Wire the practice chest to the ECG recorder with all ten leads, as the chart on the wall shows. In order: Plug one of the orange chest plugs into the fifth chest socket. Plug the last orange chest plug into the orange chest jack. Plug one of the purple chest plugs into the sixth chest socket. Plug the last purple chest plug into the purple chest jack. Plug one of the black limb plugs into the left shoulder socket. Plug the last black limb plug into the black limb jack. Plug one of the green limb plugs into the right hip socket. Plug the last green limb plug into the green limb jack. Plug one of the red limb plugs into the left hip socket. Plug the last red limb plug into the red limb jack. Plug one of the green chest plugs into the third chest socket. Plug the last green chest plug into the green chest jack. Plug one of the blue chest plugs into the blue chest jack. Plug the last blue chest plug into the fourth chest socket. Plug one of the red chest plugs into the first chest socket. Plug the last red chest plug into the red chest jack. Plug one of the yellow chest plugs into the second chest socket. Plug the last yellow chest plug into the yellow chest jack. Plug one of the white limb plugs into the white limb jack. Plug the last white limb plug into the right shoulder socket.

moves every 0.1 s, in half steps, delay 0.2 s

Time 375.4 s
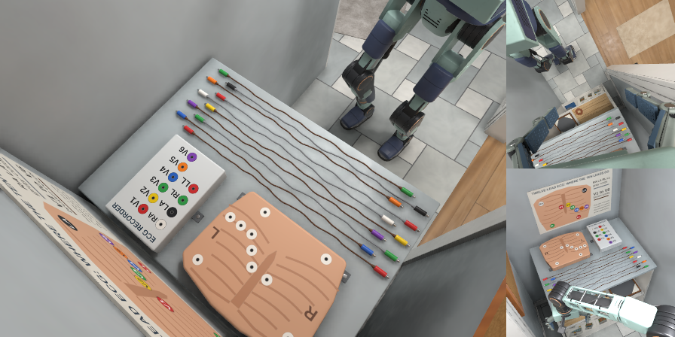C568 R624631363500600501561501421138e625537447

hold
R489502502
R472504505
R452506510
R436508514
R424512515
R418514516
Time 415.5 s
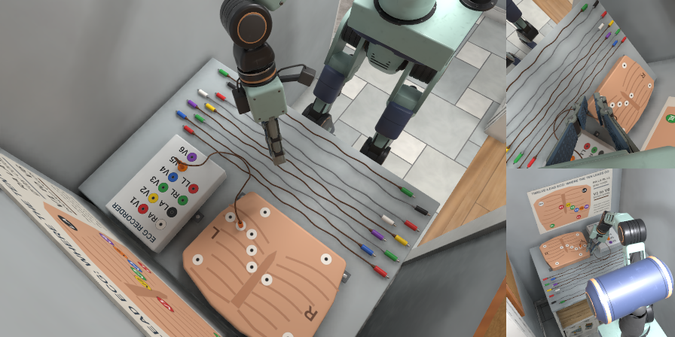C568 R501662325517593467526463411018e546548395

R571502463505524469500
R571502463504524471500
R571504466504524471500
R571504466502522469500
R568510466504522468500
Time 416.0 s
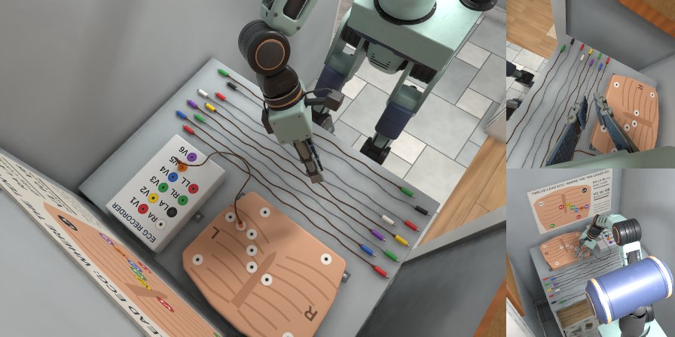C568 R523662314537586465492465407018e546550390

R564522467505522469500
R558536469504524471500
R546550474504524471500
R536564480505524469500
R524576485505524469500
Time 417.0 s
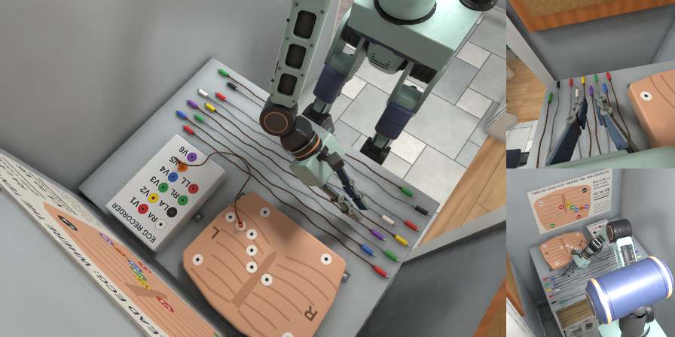C568 R545688301561562451440495420018e529570377

hold
R500502500
hold
hold
R517502489
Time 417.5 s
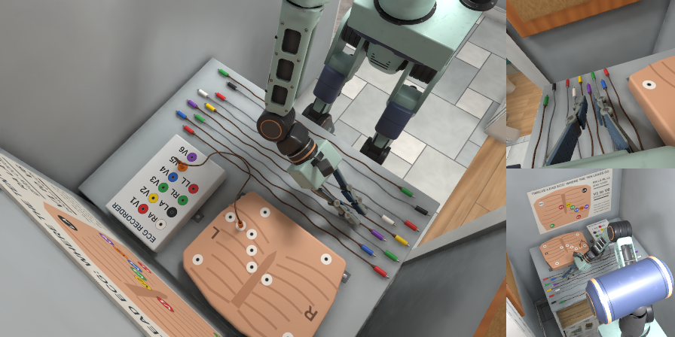C568 R545693301563557447435500424018e524577376

R535506476
R542512469500498500500
R538514470
R529518475500498500500
R523520483500498500500
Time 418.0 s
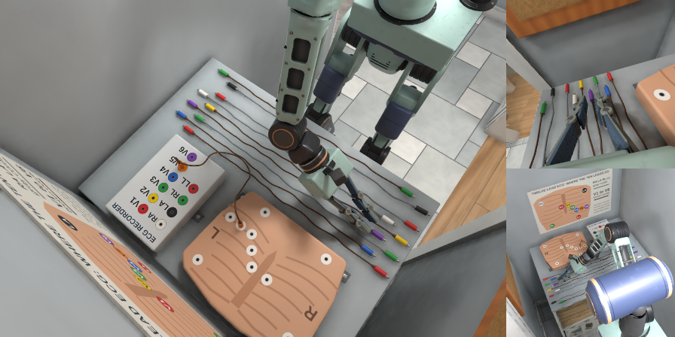C568 R552695296563557448436500423018e525578373

R512520490500498500500
R505516496
R502508499
hold
hold
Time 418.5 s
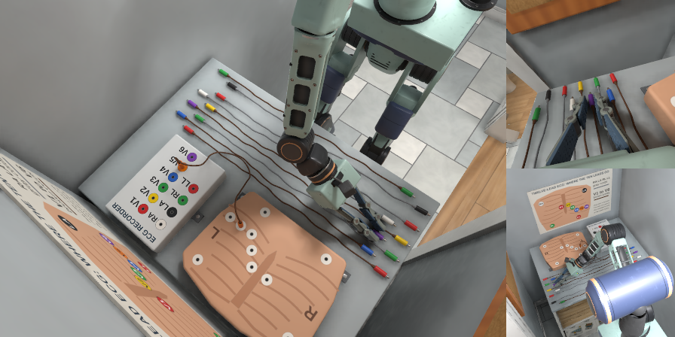C568 R556699293564557449437500422018e526582369

hold
R500506500501500502482
hold
hold
R499504498
hold
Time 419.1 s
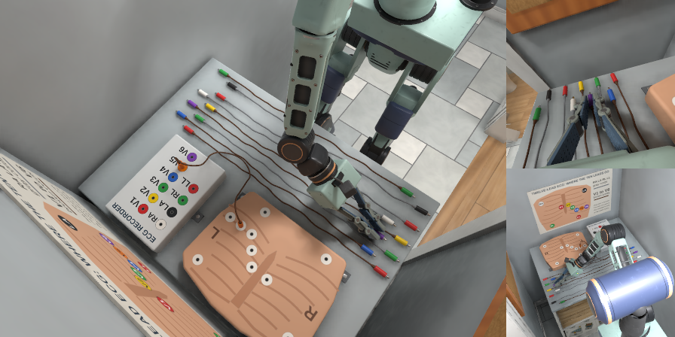C568 R556699293564557449438501422012e526582368

hold
R496496498
R492482499498500504500
R490462501498496507500
R487442500499490514500
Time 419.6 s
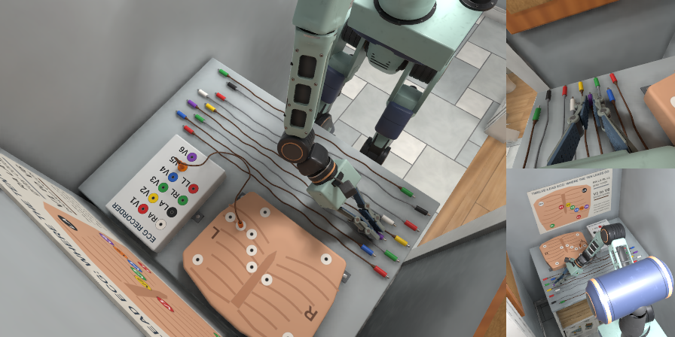C568 R556699293564558449437500422011e526582369

R484430500500486521500
R482426500501482526500
R480426501498480528500
R477428501498480528500
R471430503499480530500
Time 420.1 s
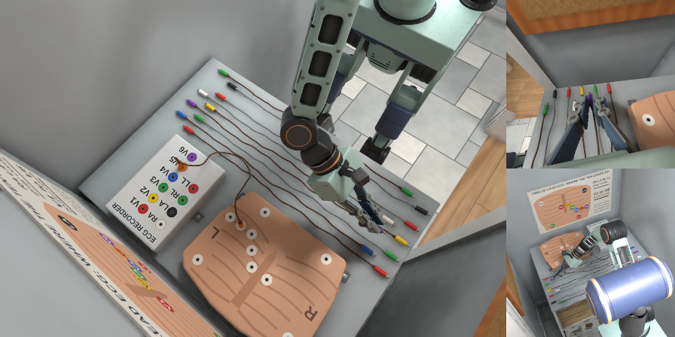C568 R552683293559567454446490416011e536567373

R466436503499478530500
R457440505499478530500
R450448509499480530500
R445458510499480530500
R438470511499480530500
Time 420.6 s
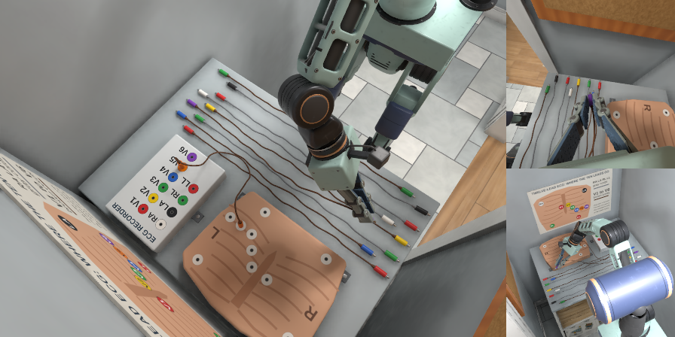C568 R542664294544582464471476408010e548555379

R434482512498480531500
R432492513498480531500
R429496513498480531500
R431498511499480530500
R429500513499480530500
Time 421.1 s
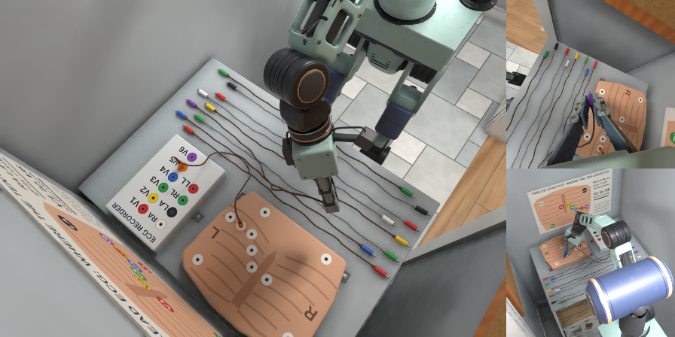C568 R524658298526592469497469405010e552552382

R432502516498480531500
R432502516498480531500
R432500516498480531500
R431500514499482530500
R429502516500482531500
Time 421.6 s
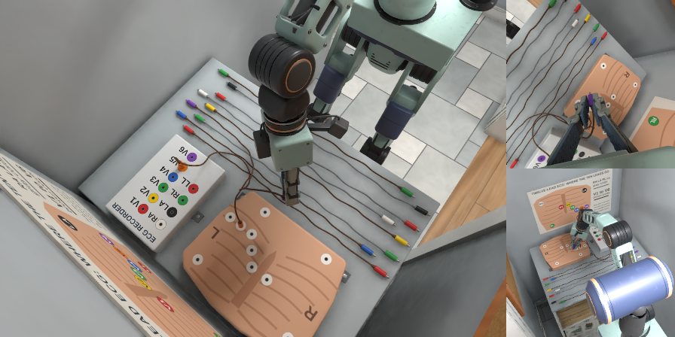C568 R507658301507595471522470407010e551551383

R431508514499480533500
R432516513498480531500
R440530507498480531500
R449546499498480531500
R462562496498480531500
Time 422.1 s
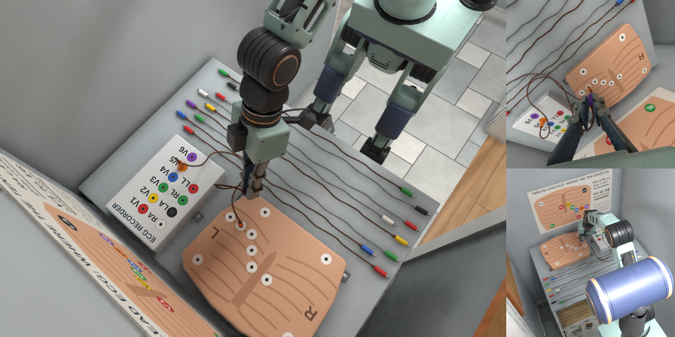C568 R486660305484593468548479415010e550551384

R475568492498482531500
R484566490499482530500
R491558489499484527500
R495544491498488520500
R497528497498492513500
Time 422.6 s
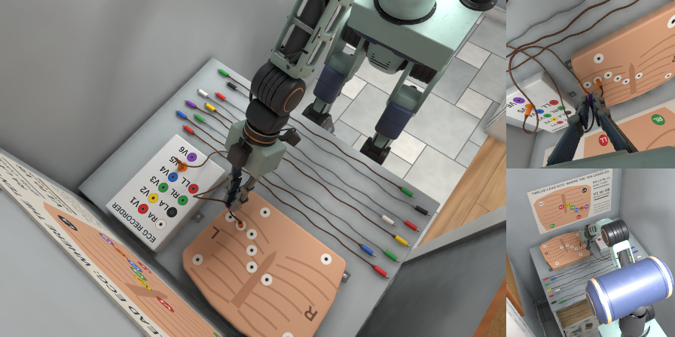C568 R478675304467587463566493425010e546556378

R499518498498494507500
R499508498500498503500
hold
hold
hold
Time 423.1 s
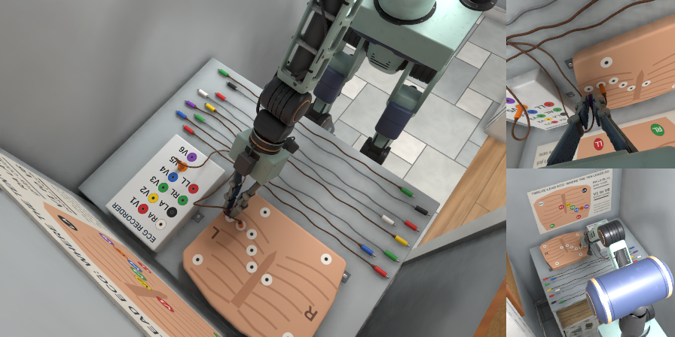C568 R477683303460582459572500430010e545560374

R498506501
R497512500
R497514500
R500514500
R501514502
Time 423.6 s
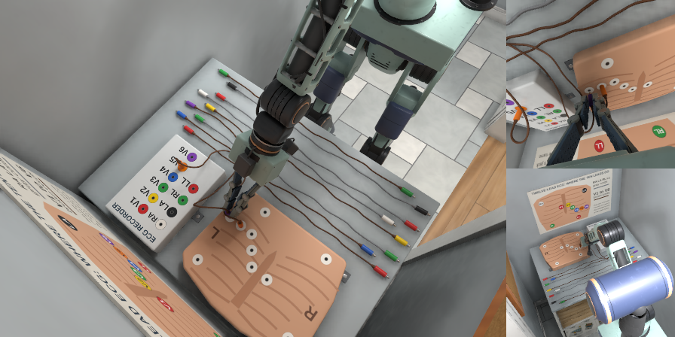C568 R477684303460582459572500430010e545560373

R501516502
R501520502
R503522503
R503524503
R503526503
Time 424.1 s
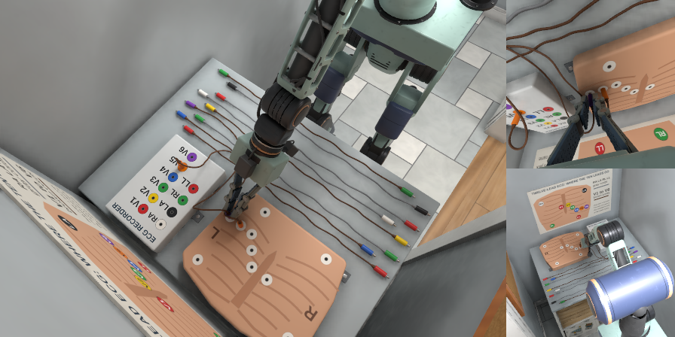C568 R477687303459581458572500430011e544562372

R503526503
R503518503
R501512502
R501506502
R500502500
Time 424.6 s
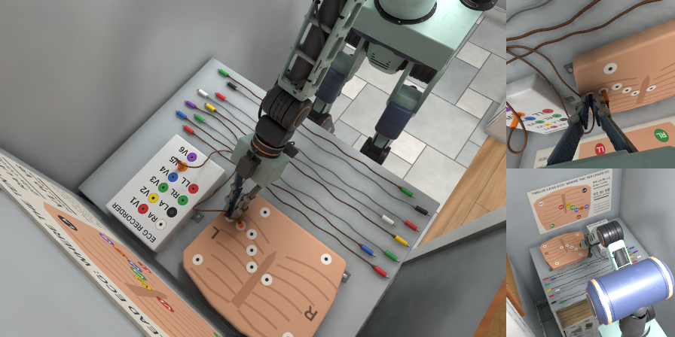C568 R477688303459581458572500430011e543563372

R500498500
hold
R500498500
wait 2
R500498500500500500510
R500498500500500500507
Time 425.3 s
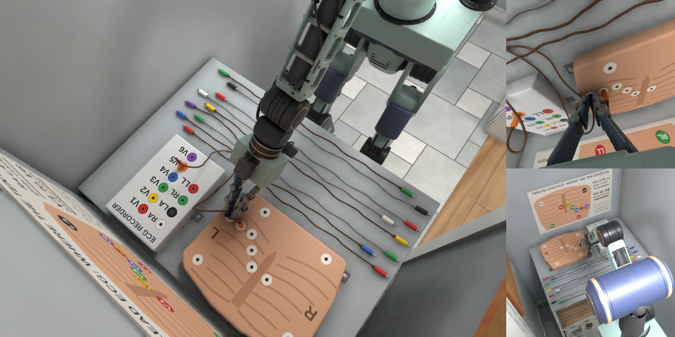C568 R477688303460582459572500430011e544563372

hold
hold
R504494505
R509482511
R516468515
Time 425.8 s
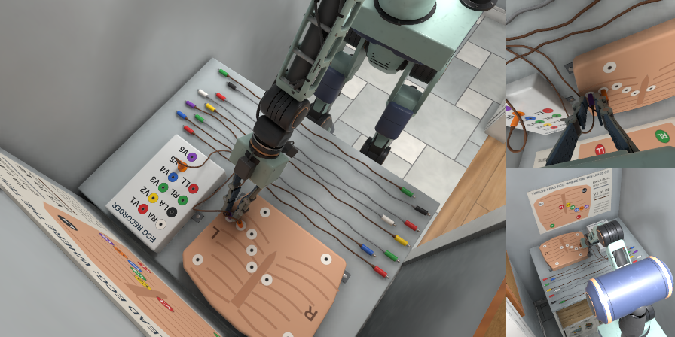C568 R477687303460582459572500430018e544562372

R520460520503498500500
R521454522508494501500
R522452523514490501500
R519454526520486502500
R516454528527482501500
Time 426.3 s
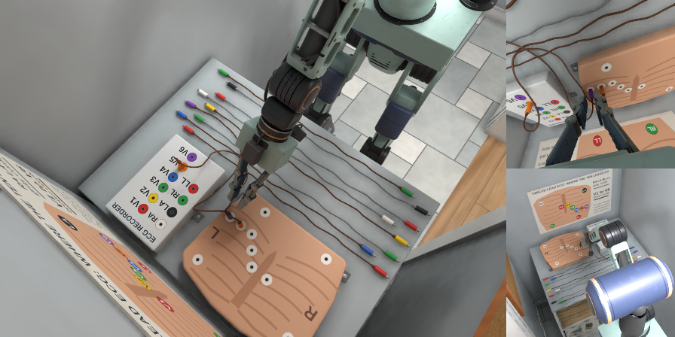C568 R482677308461583461574503433018e550555377

R512456532530480501500
R505462540530478501500
R499470545530478501500
R490478550531478502500
R487486550531478502500
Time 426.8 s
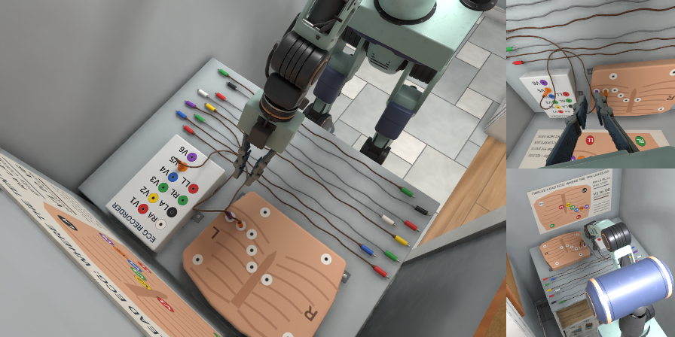C568 R485665317466591476585519450018e557548384

R483492551530478501500
R480496551531478502500
R477500551531480502500
R478502548530480501500
R476502549531478502500
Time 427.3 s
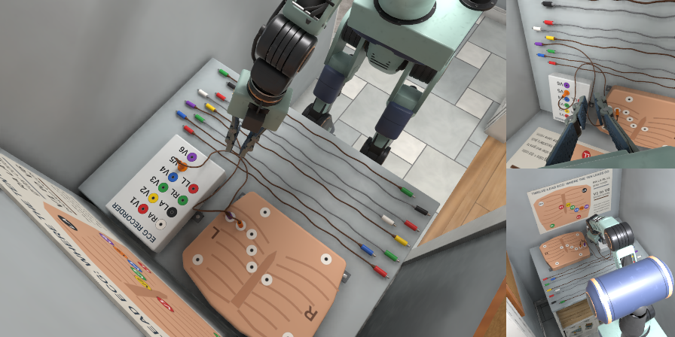C568 R481662331467594495592531476018e556547386

R478502548529478504500
R478500548529478504500
R476502549531478502500
R477504551531478502500
R481504548531478502500
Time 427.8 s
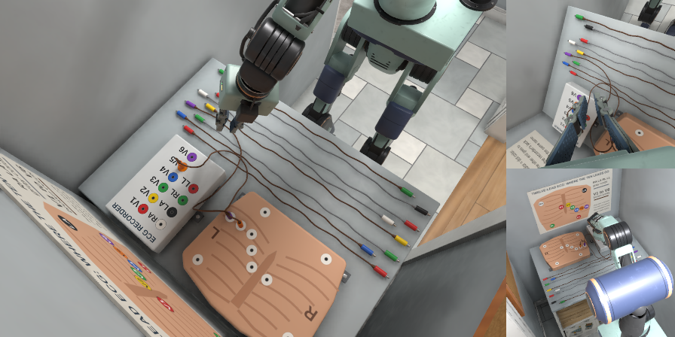C568 R475662345464592515593535505018e554549384

R479502547528480502500
R479506547528480502500
R478512548531478502500
R481520542531478502500
R481528540529478504500
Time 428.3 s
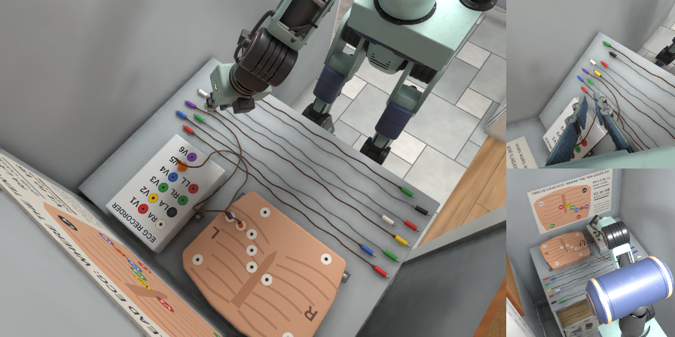C568 R469664358458585532589531534018e553551381

R483536536531478502500
R485542529531478502500
R488548523528478502500
R490554516528478502500
R492554509529478504500
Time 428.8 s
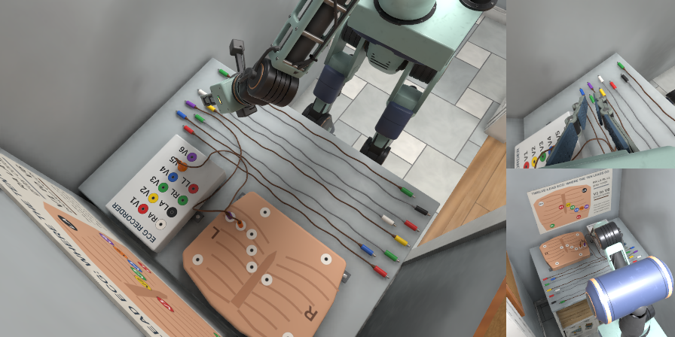C568 R464671367450574544580521556018e551558373

R494558505531478502500
R495552504527480501500
R497542503520484502500
R498528501511490501500
hold
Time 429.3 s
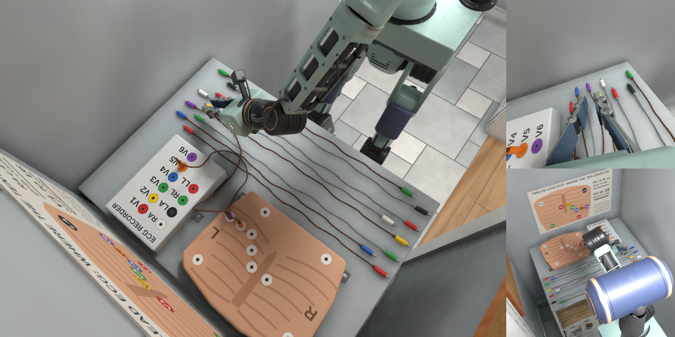C568 R462687370438560551565502576018e550572359

hold
R500498500500500500500
R500500500
R491504505500498500500
R476508518500496500500
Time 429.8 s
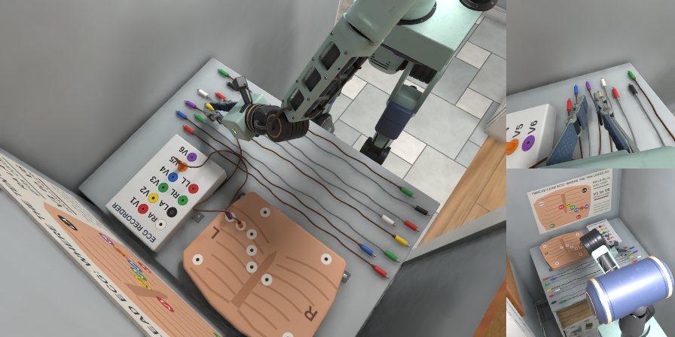C568 R462689370437557552563500578018e550576355

R464512528500494500500
R459516532500494500500
R462518530500494500500
R461518528498494501500
R465522524498494501500
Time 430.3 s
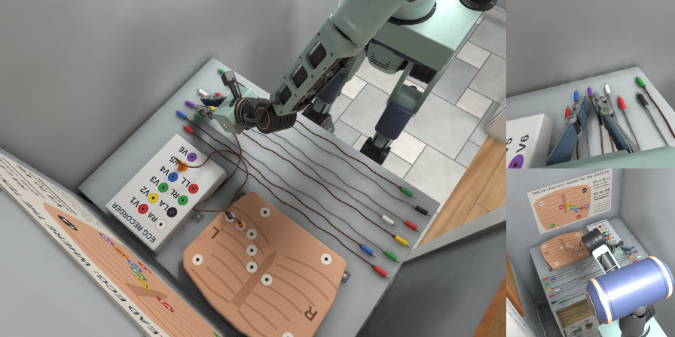C568 R454692376435557549560499580018e547578355

R474522519500494500500
R482520513500494500500
R491516505
R497514503
R500506500
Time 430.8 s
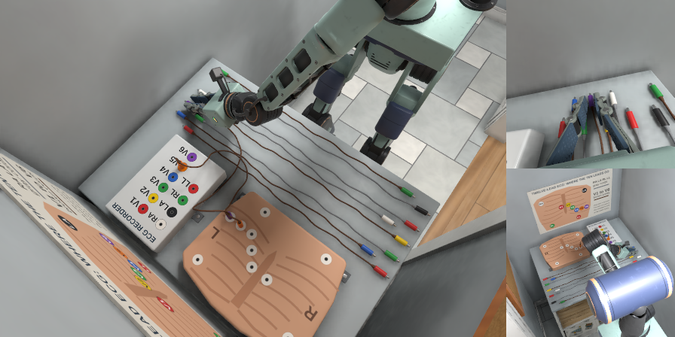C568 R446698381432557546556500583018e543584354

hold
hold
R500502500500500500482
hold
hold
R499502498
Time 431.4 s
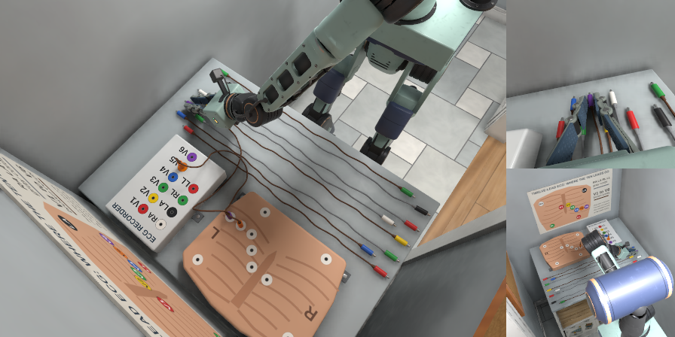C568 R447699381432557546556500583015e543586353

hold
hold
R500494497499500498500
R500480494496502498500
R499462493493506498500
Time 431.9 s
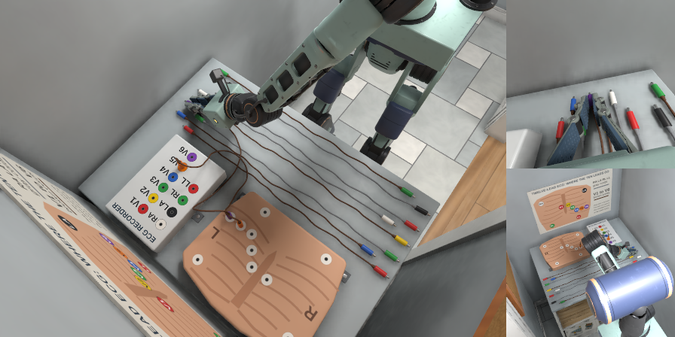C568 R446699381432557546556500583011e543586353

R501454492487510498500
R499450490480514496500
R498450491475518492500
R497448490472520492500
R498448488471520493500
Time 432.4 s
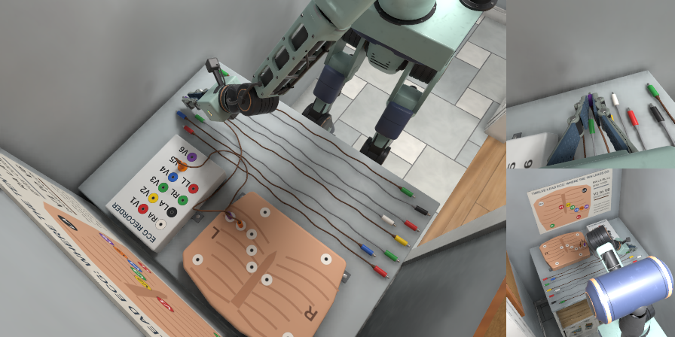C568 R447689379436563544561507579011e542575361

R501450489471520493500
R500450487469520492500
R498450486469520492500
R501454486472520492500
R502458480471520493500
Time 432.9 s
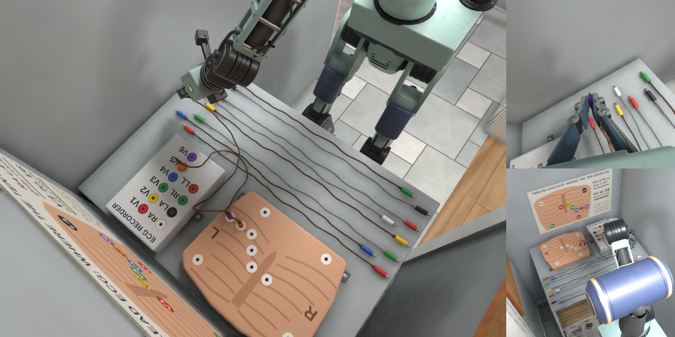C568 R446675376449578536576522562011e539560379

R505458478471522493500
R505460475472520492500
R507464471471520491500
R506470466469520492500
R509476464469520492500
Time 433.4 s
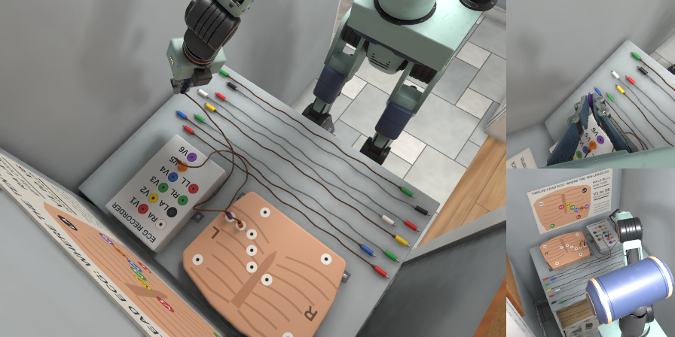C568 R448664371460589522587530539011e539553391

R510484463471520493500
R512492461471520493500
R510498460471520493500
R511500457469520492500
R512508458469520492500
